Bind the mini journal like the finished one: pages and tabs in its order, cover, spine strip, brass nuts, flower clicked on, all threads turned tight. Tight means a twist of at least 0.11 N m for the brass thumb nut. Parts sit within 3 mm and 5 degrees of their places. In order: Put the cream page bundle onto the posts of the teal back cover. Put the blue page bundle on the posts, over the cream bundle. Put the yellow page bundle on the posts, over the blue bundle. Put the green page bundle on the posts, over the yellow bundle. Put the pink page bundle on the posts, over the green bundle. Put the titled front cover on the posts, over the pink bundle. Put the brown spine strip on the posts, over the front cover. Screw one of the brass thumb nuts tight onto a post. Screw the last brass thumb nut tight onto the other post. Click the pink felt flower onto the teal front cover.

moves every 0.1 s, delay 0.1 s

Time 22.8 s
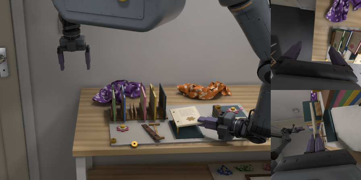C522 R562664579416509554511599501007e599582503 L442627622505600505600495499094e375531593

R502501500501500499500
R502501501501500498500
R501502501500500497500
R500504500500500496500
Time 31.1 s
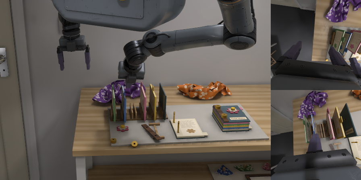C522 R497638606486578561599510510000e584568541 L442627622505600505600495499094e375531593

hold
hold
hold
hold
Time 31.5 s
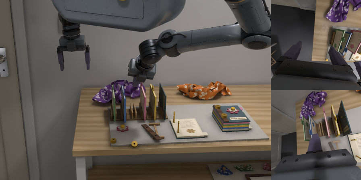C522 R501636604477577560597521510000e593567537 L442627622505600505600495499094e375531593

R487507502501500493526
R475513504502500486500
R473516504501500486500
R482517502501500489500
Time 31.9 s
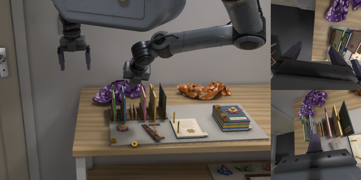C522 R496639605485578561599511510000e584568541 L442627622505600505600495499094e375531593

R492511501501500494500
R497503500500500498500
hold
hold
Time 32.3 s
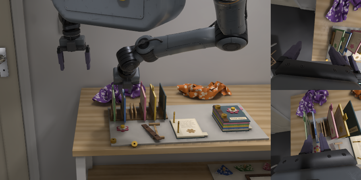C522 R492644606493579561599500510026e575570544 L442627622505600505600495499094e375531593

hold
hold
R500509501
R500519501
R499521500
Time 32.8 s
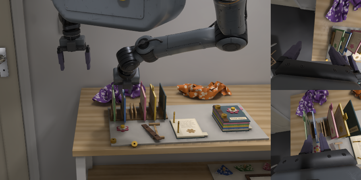C522 R492645606494579561599500510026e574570544 L442627622505600505600495499094e375531593

R499519500
R500515500
R500510500
R500505500
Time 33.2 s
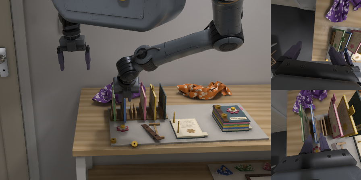C522 R491654606494579561599500510026e571571545 L442627622505600505600495499094e375531593

R500502500
hold
R500500500500500500474
hold
hold
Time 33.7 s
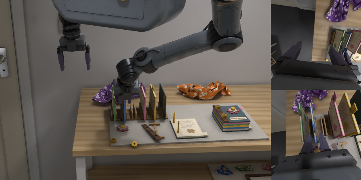C522 R491655606493579561599500510026e571571545 L442627622505600505600495499094e375531593

hold
hold
hold
hold
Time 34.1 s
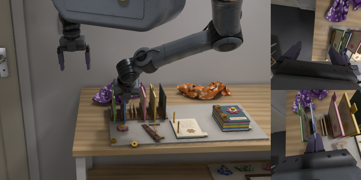C522 R491655606493579561599500510006e571571545 L442627622505600505600495499094e375531593

hold
R500487500
R500474500
R500469500
R502470499500500501500
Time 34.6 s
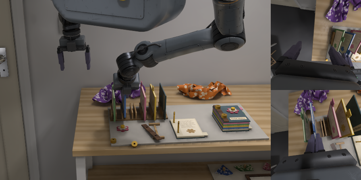C522 R491648606493579561599500510006e573570544 L442627622505600505600495499094e375531593

R513474495499500506500
R526479491498500512500
R537485487498501521500
R542488485497501528500e569485459
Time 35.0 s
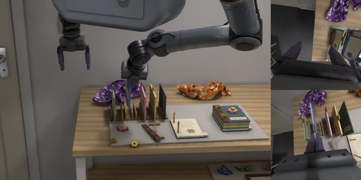C522 R499637603483578560599514510006e585569540 L442627622505600505600495499094e375531593

R542490484496500531500
R538490485496500532500
R536489487497500532500
R536489487497500531500
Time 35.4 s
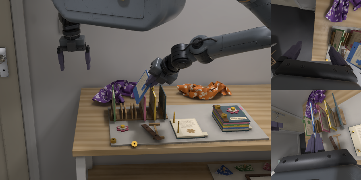C522 R517632596449565557582557507006e611563519 L442627622505600505600495499094e375531593

R536490486496500531500
R538491486496500532500
R541494486497500532500
R544498485497500531500
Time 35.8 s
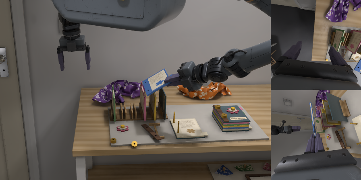C522 R534628589425537555546589504006e621560500 L442627622505600505600495499094e375531593

R547508484497500527500
R548520484497500522500
R540534487498500514500
R530545490500500505500
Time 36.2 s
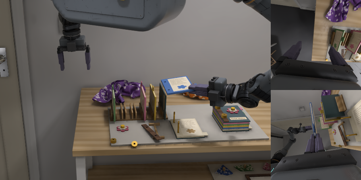C522 R554634582416509554510599500006e619564491 L442627622505600505600495499094e375531593

R519549494
R511547497
R504538499
R501529500
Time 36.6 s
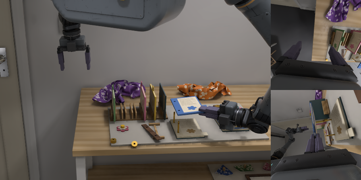C522 R562654579416507554508600501006e609575496 L442627622505600505600495499094e375531593

R501516501
R500505500
hold
hold
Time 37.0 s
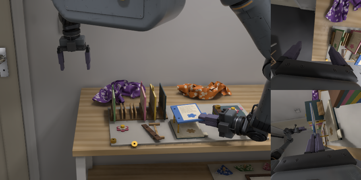C522 R562660579416507554509600500006e602580501 L442627622505600505600495499094e375531593

hold
R499502501
R500504501
R499505500
R500505500
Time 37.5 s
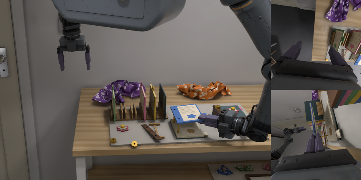C522 R562661579416507554509600500006e601581501 L442627622505600505600495499094e375531593

R501505500500500499500
R502504501500500498500
R500502501
R498501502500500499500
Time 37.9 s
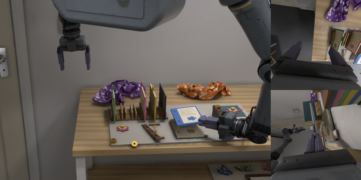C522 R563663579416508554510599500006e599582502 L442627622505600505600495499094e375531593

R498501500500500499500
R498501499501500499500
R499501498501500499500
R501501498500500499500
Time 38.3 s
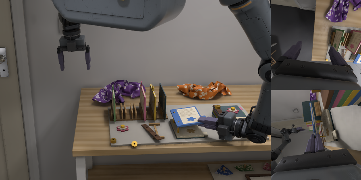C522 R562664579416510554512599501006e599582502 L442627622505600505600495499094e375531593

hold
R502501501500500498500
R500503501501500496500
R499505501501500495500
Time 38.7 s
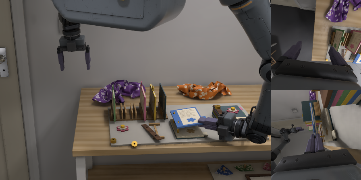C522 R562664579416511554514599501006e600581502 L442627622505600505600495499094e375531593

R499506500500500496500
R499506500500500497500
R499505500
R500505500
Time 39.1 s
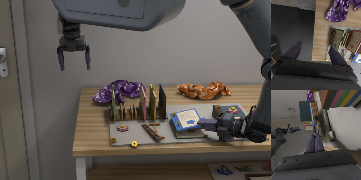C522 R562667579417516554520598501006e601581502 L442627622505600505600495499094e375531593

R500506500
R500506500
R500506500
R500504500
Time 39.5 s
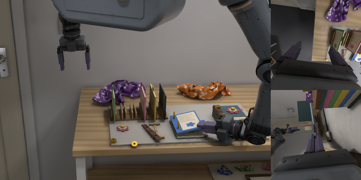C522 R562669579417516554520598501006e598582504 L442627622505600505600495499094e375531593

R500502500
hold
hold
hold
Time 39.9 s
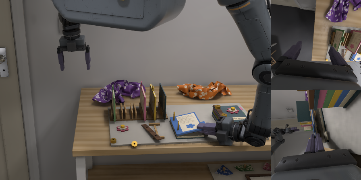C522 R562670579417517554520598501006e596583505 L442627622505600505600495499094e375531593

R500500500500500500513
hold
hold
hold
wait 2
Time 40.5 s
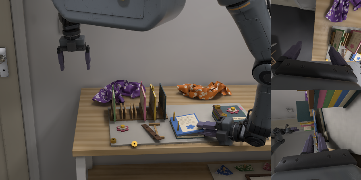C522 R562670579417517554520598501019e596583505 L442627622505600505600495499094e375531593

R504499497
R514499492
R521498487
R521493487
R517488490
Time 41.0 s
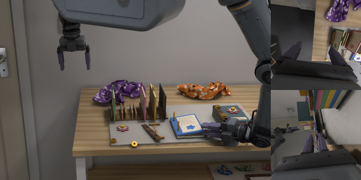C522 R567670576417517554520598501019e598582503 L442627622505600505600495499094e375531593

R511485494
R504487497
hold
R500499500
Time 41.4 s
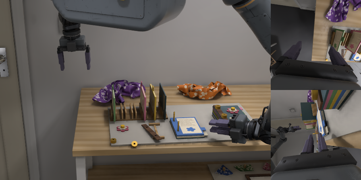C522 R572664572417517554520598501019e606578498 L442627622505600505600495499094e375531593

hold
hold
R488494509501500494507
R474489518502500487500
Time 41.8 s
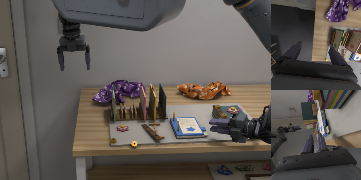C522 R572664572417517554520598501019e606577498 L442627622505600505600495499094e375531593

R467485524503500480500
R465486524503499476500
R467486523503499474500
R469487522503500473500e512477518
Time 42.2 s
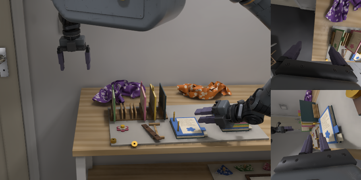C522 R559658582425537554546589504026e616567499 L442627622505600505600495499094e375531593

R471488520503500473500
R472488521503500473500
R473488521503500472500
R473488522503500472500
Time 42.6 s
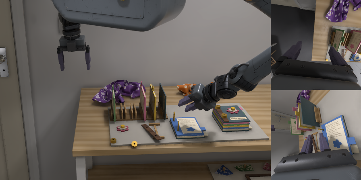C522 R546653592445562556578563508026e619559508 L442627622505600505600495499094e375531593

R472488523503500473500
R471486524503500474500
R470486524503500476500
R470487524503500478500
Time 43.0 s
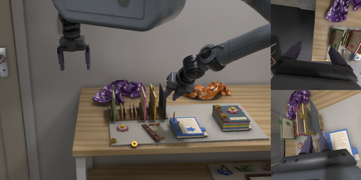C522 R534647602473577558596526510026e611559524 L442627622505600505600495499094e375531593

R475492519502501484500
R481497514501501490500
R490500507
hold
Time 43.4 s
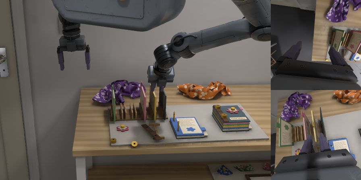C522 R523643611493579561599501510026e597561538 L442627622505600505600495499094e375531593

R501501500500500500500
hold
R500502500
R501510500
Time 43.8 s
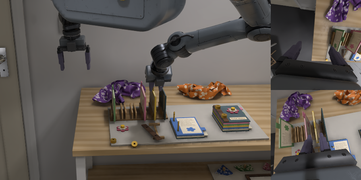C522 R522644611494579561599500510026e596561539 L442627622505600505600495499094e375531593

R500518499
R499521499
R500520500
R501515500501500500500
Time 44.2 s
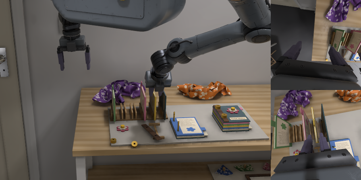C522 R522650611494579560599500510026e594563539 L442627622505600505600495499094e375531593

R500510500
R500505500
hold
hold
